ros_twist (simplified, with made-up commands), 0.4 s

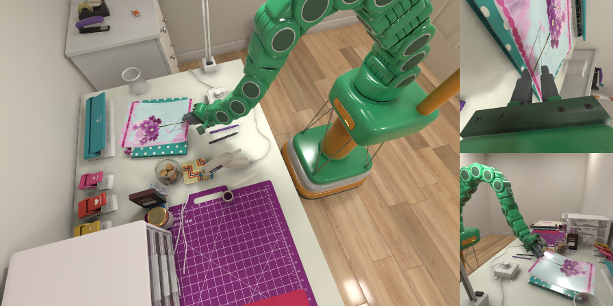R 797 -103 61, 72 -42 -55, 48 -28 83, 20. Camera 731 452 786, -7 -44 -89, -96 26 -5

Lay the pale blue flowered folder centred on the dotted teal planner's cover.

twist: {linear: {x: -0.078, y: 0.046, z: 0.121}, angular: {x: 0.11, y: 0.20, z: 0.01}}
gripper: {position: 0.068}
